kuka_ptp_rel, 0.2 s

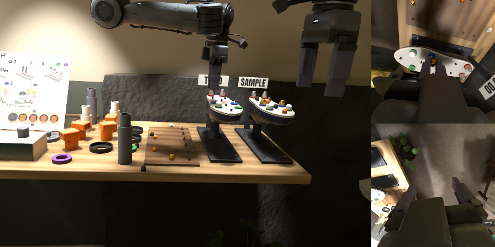R joints 20 -6 -16 82 0 -103 17, 525 -101 286, 0 0 -100, 0 -100 0, 94. L joints 4 12 -16 93 74 -103 125, 409 297 218, 0 0 -100, -5 100 0, 17. Torso joints 710. Base. Camera 239 -600 345, 10 96 -27, 99 -8 6

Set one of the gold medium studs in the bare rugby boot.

R: PTP_REL {A1 -0.03, A2 0.01, A3 0.00, A4 0.09, A5 0.00, A6 -0.08, A7 0.00}
L: PTP_REL {A1 0.34, A2 -1.49, A3 1.26, A4 -0.90, A5 -2.65, A6 1.25, A7 5.95}
L: GRIP(10.0)
